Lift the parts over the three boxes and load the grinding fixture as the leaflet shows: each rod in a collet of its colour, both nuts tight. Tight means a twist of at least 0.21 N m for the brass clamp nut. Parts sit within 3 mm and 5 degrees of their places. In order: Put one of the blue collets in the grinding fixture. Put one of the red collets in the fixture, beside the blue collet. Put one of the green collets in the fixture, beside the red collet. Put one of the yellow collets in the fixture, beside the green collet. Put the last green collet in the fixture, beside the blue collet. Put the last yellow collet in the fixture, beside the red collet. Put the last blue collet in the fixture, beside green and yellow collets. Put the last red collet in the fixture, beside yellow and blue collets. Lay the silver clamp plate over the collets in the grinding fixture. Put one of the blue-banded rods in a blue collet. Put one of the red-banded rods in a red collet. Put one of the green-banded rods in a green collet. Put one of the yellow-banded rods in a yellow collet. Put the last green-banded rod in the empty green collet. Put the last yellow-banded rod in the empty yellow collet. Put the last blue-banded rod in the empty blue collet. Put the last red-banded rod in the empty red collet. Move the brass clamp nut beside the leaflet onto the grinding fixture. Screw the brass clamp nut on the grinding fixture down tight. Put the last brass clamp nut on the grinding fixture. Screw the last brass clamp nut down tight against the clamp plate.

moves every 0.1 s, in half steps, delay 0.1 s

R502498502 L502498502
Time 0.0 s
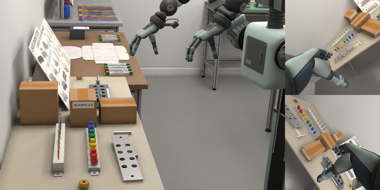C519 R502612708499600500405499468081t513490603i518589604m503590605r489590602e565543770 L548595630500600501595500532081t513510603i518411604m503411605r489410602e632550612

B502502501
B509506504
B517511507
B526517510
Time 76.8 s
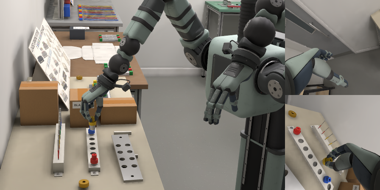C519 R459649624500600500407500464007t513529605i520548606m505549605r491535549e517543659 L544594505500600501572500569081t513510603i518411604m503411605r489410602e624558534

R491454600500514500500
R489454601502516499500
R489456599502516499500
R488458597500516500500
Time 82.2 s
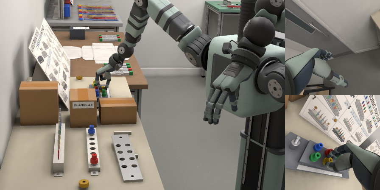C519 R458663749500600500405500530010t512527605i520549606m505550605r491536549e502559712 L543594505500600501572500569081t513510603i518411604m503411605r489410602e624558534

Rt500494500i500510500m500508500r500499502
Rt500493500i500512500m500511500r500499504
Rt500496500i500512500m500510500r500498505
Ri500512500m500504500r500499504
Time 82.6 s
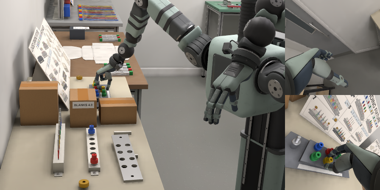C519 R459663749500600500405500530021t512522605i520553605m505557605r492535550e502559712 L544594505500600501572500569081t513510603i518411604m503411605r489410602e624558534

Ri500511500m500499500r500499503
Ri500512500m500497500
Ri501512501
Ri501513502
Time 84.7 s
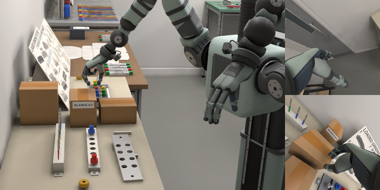C519 R453640692500600500400500499026t512520605i520559605m505559605r492534555e515541670 L544594505500600501572500569081t513510603i518411604m503411605r489410602e624558534

R507500396498482501500
R514502398500484500500
R516510397500486500500
R514528402498484501500e509520452
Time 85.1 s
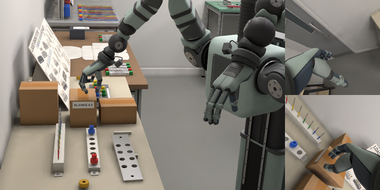C519 R454640669500600500401500486026t512520605i520559605m505559605r492534555e521542657 L544594505500600501572500569081t513510603i518411604m503411605r489410602e624558534

R509546408498482501500e488518481
R506554419499484498500e476520490
R506552434498488501500e470522490
R505548459498492501500e468522497
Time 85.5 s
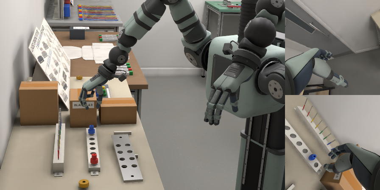C519 R456649649500600500403500475026t512520605i520559605m505559605r492534555e520546650 L544594505500600501572500569081t513510603i518411604m503411605r489410602e624558534

R505540480e470522498
R503524497e482516497
Re493506498
hold
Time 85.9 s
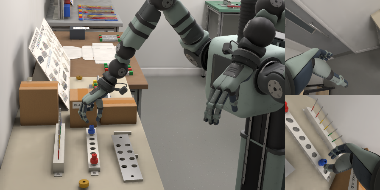C519 R457657642500600500404500471026t512520605i520559605m505559605r492534555e515550649 L544594505500600501572500569081t513510603i518411604m503411605r489410602e624558534

hold
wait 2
R499500504
R497500505
hold
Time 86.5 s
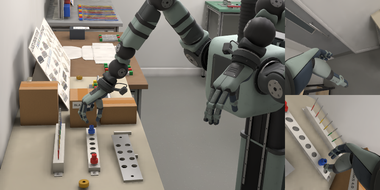C519 R457657643500600500404500471026t512520605i520559605m505559605r492534555e515550650 L544594505500600501572500569081t513510603i518411604m503411605r489410602e624558534

hold
hold
R501514502t501505499i500497500m500497500
R501528502t501506499i500496500m500496500
R499532502t500506500i500495500m500495500
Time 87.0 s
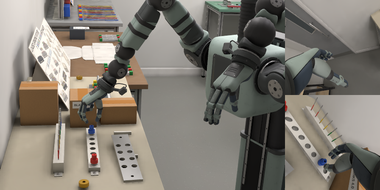C519 R456659643500600500404500471025t512521605i520558605m505558605r492534555e514550649 L544594505500600501572500569081t513510603i518411604m503411605r489410602e624558534

R499526502i500495500m500495500
R501516502t500503500i500495500m500495500
Rt500505500i500495500m500495500
Rt500505500i500495500m500495500
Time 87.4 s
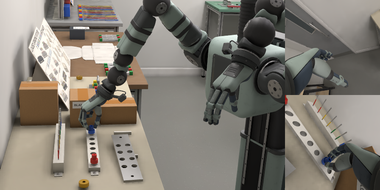C519 R456664643500600500404500471013t512526605i520552605m505552605r492534555e510554648 L543594505500600501572500569081t513510603i518411604m503411605r489410602e624558534

Rt500500499i499500500m500495500
Rt500499499i500500499m500495500
Rt501505499i499497499m500500499
Rt501511498i500494499m500499499r500500499
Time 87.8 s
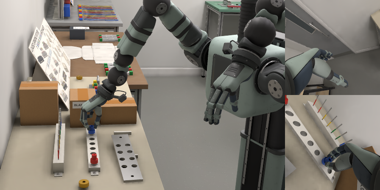C519 R456664643500600500404500471010t512526605i520551606m505547606r492534555e510554648 L544594505500600501572500569081t513510603i518411604m503411605r489410602e624558534

Rt501509498i500496499m500501499r500500498
Rm500499499
Ri499495498m500498499r500500498
Rt501506499r500500498
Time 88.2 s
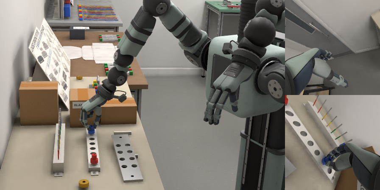C519 R456664643500600500404500471007t512529604i521551606m505548605r492534553e510554648 L544594505500600501572500569081t513510603i518411604m503411605r489410602e624558534

R501496502i498494499
R501476502m500499500r500501498
R500454506t502507498
R499432525500504500500i499494498
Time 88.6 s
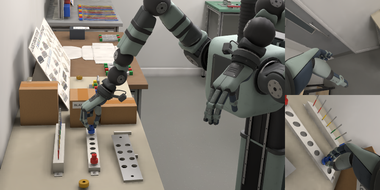C519 R456664643500600500404500471007t512529605i521551606m505547605r492534552e511553649 L544594505500600501572500569081t513510603i518411604m503411605r489410602e624558534

R499420546500508500500i499493498r500501499
R497414561500510500500t502508497i499493497m500498499r500501498
R495414568500510500500
R496418572500512500500
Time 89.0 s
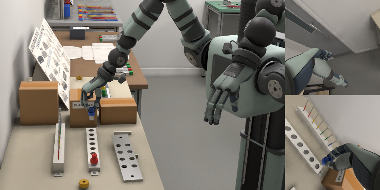C519 R455647651500600500403500476007t512529605i521550606m505547605r492535550e520542657 L544594505500600501572500569081t513510603i518411604m503411605r489410602e624558534

R494424579500514500500t502508498i498493498
R491446590500514500500
R489470601500514500500e499490546
R491490607500514500500e484502525
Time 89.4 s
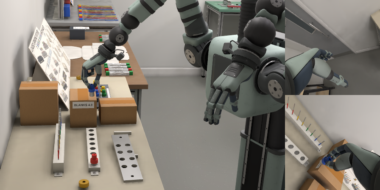C519 R454631668500600500401499485006t512529604i520551606m505547605r492536549e528535668 L544594505500600501572500569081t513510603i518411604m503411605r489410602e624558534

R494498610502516499500e474510510
R501500612502518499500e471512508
R507498610500518500500e473510520
R513498611500516500500e472510527
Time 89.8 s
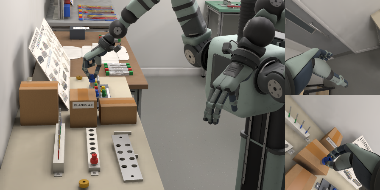C519 R453630690500600500400500497006t512529605i520551606m505547605r492536549e524536673 L543594505500600501572500569081t513510603i518411604m503411605r489410602e624558534

R517498610500516500500e474510532
R515500610500516500500e477510544
R513504609500516500500e469516544
R510514605501516502500t503508498m500499500e464522548
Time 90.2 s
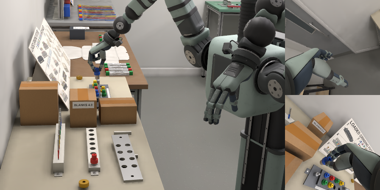C519 R456630714500600500400500509006t512529605i520551606m505547605r492536549e519538681 L544594505500600501572500569081t513510603i518411604m503411605r489410602e624558534

R505528605502518501500
R504542601502518499500
R503548597500516500500
R503550597500514500500
